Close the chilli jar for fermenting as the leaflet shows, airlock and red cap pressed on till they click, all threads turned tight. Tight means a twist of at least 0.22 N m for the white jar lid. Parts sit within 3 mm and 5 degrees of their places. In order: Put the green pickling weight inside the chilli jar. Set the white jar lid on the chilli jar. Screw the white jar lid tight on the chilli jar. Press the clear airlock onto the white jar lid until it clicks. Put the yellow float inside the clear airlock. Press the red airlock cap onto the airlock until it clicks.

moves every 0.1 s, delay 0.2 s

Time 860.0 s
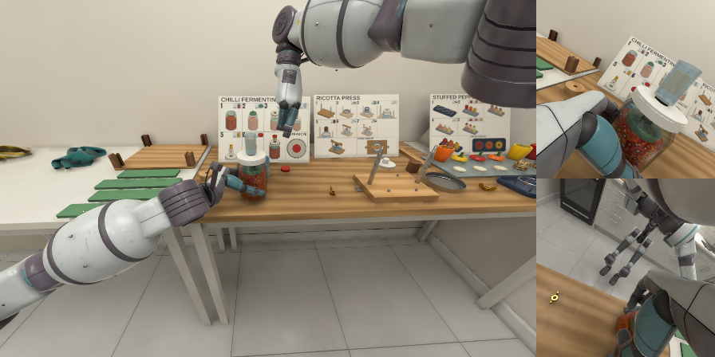C533 R513539385497598521475520405021t524529635i525586634m509554590e565488302 L484580375577547544549501413089t522500655i529391655m506390655e357594284

R509522531497546503500t500494499
R507524532497547503500
R505528532497547504500
R503532532498546505500e521510499
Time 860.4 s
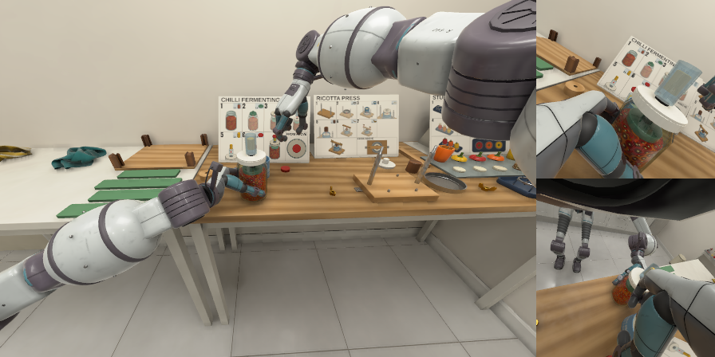C533 R518549398508599512419513443029t524524633i525592635m509554593e567498306 L484581375577547544549501413089t522500655i529391655m506390655e357594284

R502537532499545506500e524506496
R501541531500543506500
R500541528501538505500
R498537523502531504500e517508498
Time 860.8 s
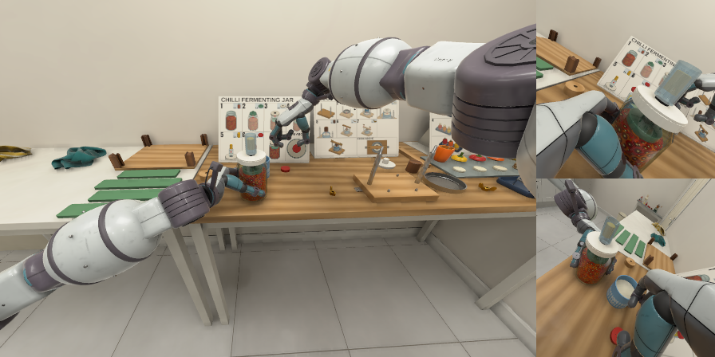C533 R519563411506600500401506508030t524524633i525593635m509554593e573504307 L484581375577547544549501413089t522500655i529391655m506390655e357594284

R498529516502522504500
R498521510503514503500
R498510505503507501500e508501498
R499502501502502500500e506502499
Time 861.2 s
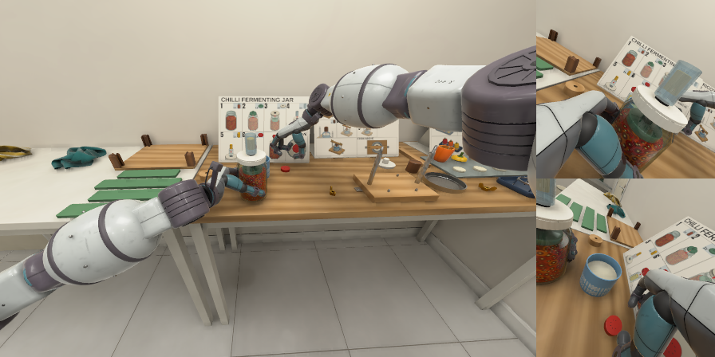C533 R519578420500600498413501549030t524524633i525593635m509554593e578508307 L484580375577547544549501413089t522500655i529391655m506390655e357594284

Lt502469501
hold
hold
hold
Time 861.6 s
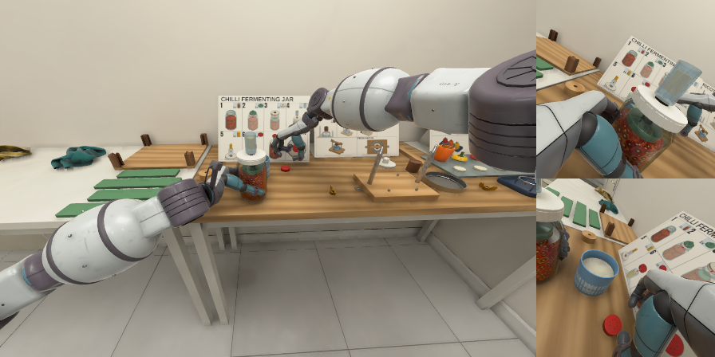C533 R518579421500600500415500552030t524524633i525593635m509554593e580508306 L484580375577547544549501413089t522500655i529391655m506390655e357594284

hold
R499500499
hold
R500500500
hold
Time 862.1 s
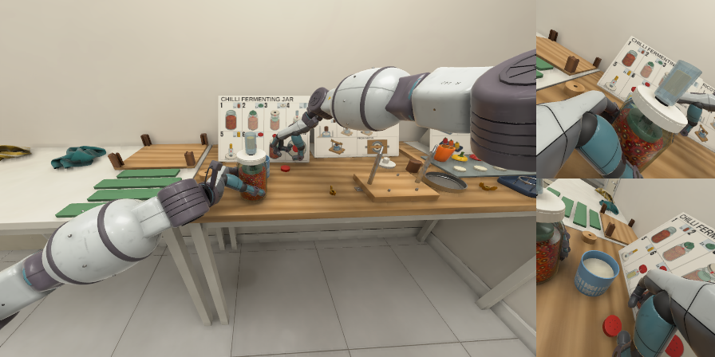C533 R518579421500600500415500552030t524524633i525593635m509554593e580508306 L484580375577547544549501413089t522500655i529391655m506390655e357594284

hold
R499507499
R498515497
R498524496
R499527497
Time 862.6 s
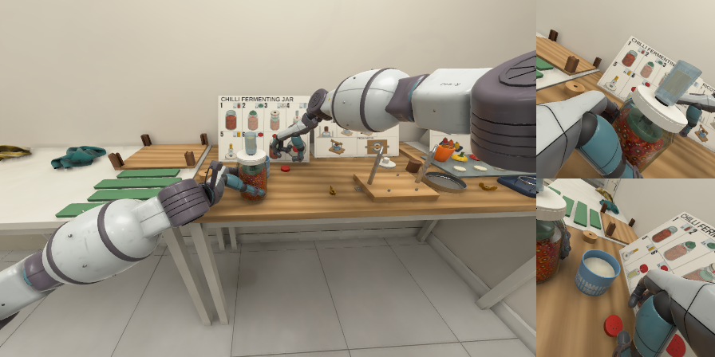C532 R518581420500600500415500552030t524524633i525593635m509554593e580508306 L484580375577547544550501413089t522500655i529391655m506390655e357594284

R499525499 Lt501469501i500523499
R500517500
R500508500
hold
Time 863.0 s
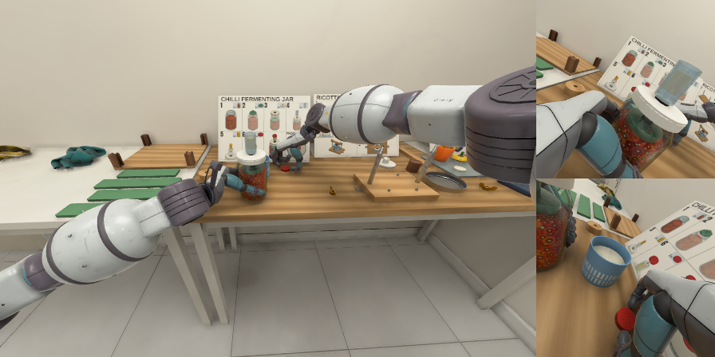C533 R517591419500600500415500552030t524524633i525593635m509554593e582512307 L484580375577547544550500413089t522500655i529391655m506390655e357594284

hold
Rt500503500i500497501
Rt500505500i500495501
hold
Rt500504500i501496501
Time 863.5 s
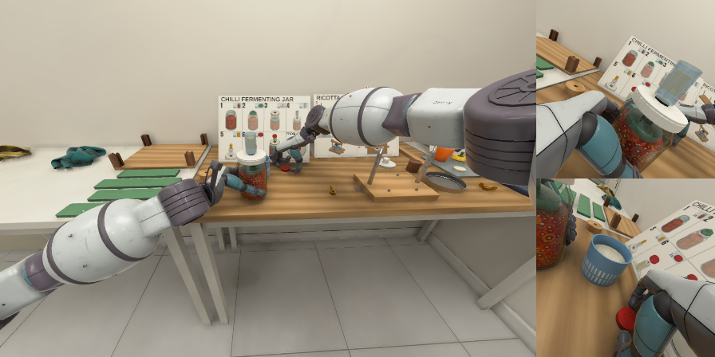C532 R517591419499600501415499552028t524525633i525592634m509554593e582513307 L484580375577547544550500413089t522500655i530391655m506390655e357594284

Rt500503500i501496501
Ri501496501
Rt500501499i500497499m500500499
Rt501509497i501490497m500500496
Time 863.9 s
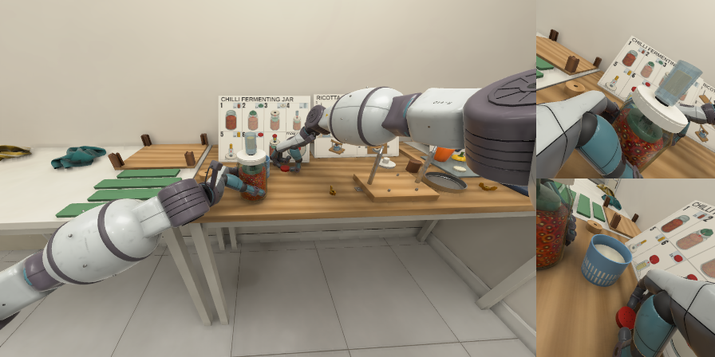C532 R517591420499600501415499552021t524529634i526587635m509554593e582513307 L484580375577547544550500413089t522500655i530391655m506390655e357594284

Rt502517494i503483493
Rt502519493i503482493m500500496
Rt502521493i503481493m500500496
Rm500500496
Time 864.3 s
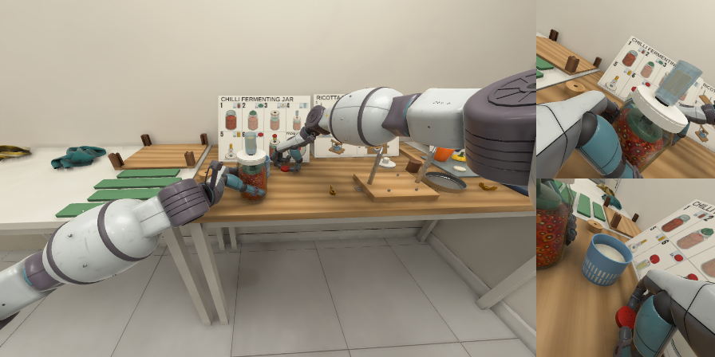C532 R517592419500600500415500552019t524531633i526585634m509554589e582513307 L484580375577547544550500413089t522500655i530391655m506390655e357594284

R500498500m500500496
R500494500m500500496
R500490500t502518493i503482493m500500496
R500488500t501514495i502486495m500500496
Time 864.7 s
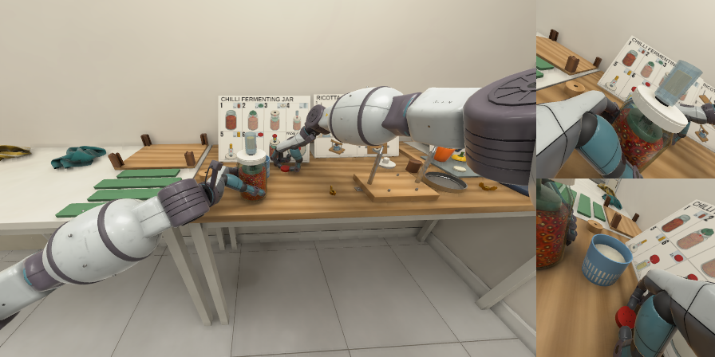C533 R517591419500600500415500552018t524531633i525585634m509555584e582513307 L484580375577547544550500413089t522500655i530391655m506390655e357594284

R500484500500501500500t501510497i502490497m500500496
R500479500500503500500t501508497i501491497
R500468498500504500500m500501498
R500458496500504500500i501491497e505477492
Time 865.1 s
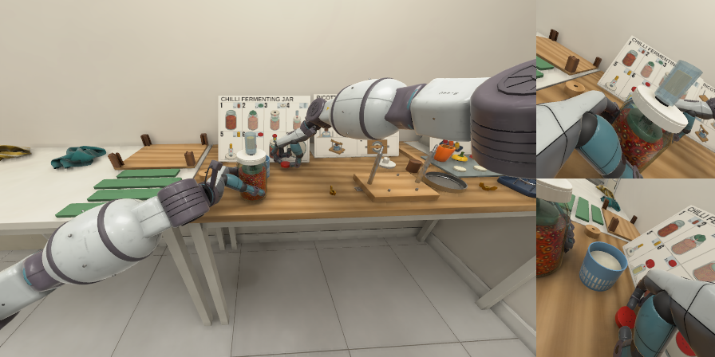C533 R517585419500600500415500553019t524531633i526585635m509555579e582510306 L484580375577547544550500413089t522500655i530391655m506390655e357594284

R500451493500502500500e507478491
R500450489499498500500e504477491
R496452486499493500500
R492451484500489500500t501511496i502489496
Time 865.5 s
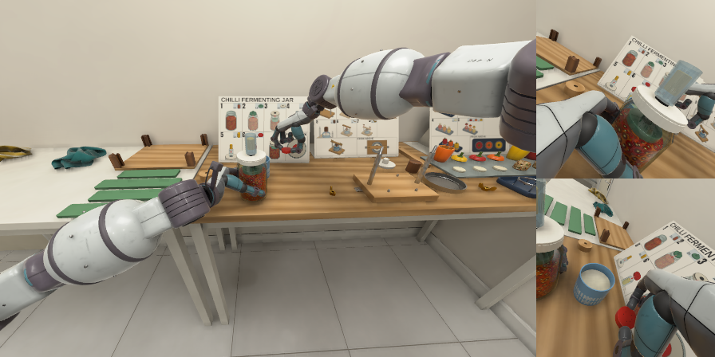C532 R517567417500600500417500556019t524531633i525585635m509556578e584501303 L484580375577547544550500413089t522500655i530391655m506390655e357594284

R488457481500485500500t501513496i502487495
R485461480499483500500t501515495i502485494
R483467481499482500500t502517494i503483493
R482470481499482500500t502519493i503482492
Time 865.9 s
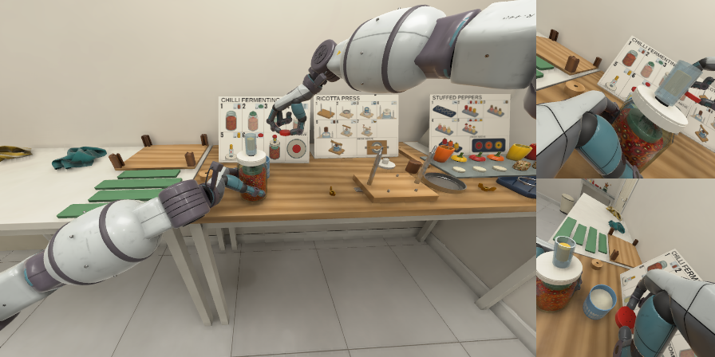C532 R514547409500600501409500540019t524531633i525585635m509556578e584493300 L484581375577547544550500413089t522500655i530391655m506390655e357594284

R480474479499482500500t502520493i503481492
R479477478499481500500
R479481478499481500500
R477485476499482500500
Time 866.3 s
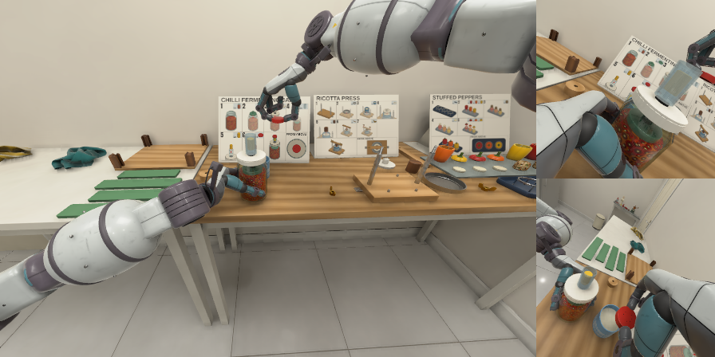C533 R506534400500600501401500515019t524531633i525585634m509556578e580490300 L484581375577547544550500413089t522500655i530391655m506390655e357594284

R474489471498482500500
R473494467498482500500
R474502467499484500500
R476509469499486500500e499498499
